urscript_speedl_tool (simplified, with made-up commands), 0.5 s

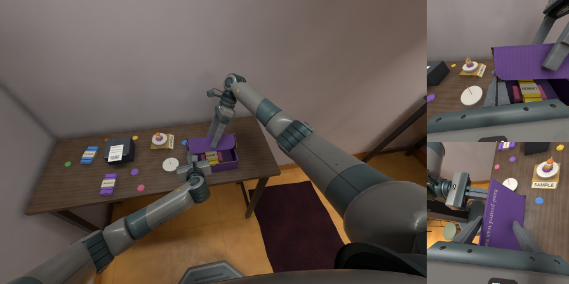R -7 654 539, -36 84 -41, -17 38 91, 88. L -104 704 496, -20 44 87, 97 -6 25, 2. Base. Camera 804, 0 78 63, 100 0 0

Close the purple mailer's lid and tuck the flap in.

right: speedl(in_tool([0.000, 0.000, 0.000, 0.00, 0.00, 0.00]), a=5)
right: rq_move(80)
left: speedl(in_tool([-0.001, -0.002, 0.002, 0.00, 0.01, 0.00]), a=5)
left: rq_move(221)
set_base([0.000, 0.000, 0.000])
